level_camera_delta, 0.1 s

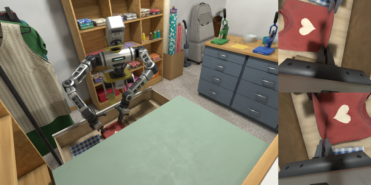R -323 853 771, 25 95 18, 61 -2 -79, 7. L -210 852 860, -36 88 -30, -61 1 79, 7. Base. Camera 1523, -4 57 82, 100 7 0

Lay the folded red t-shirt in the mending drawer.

R498500503504500503528 L499500502504500503505
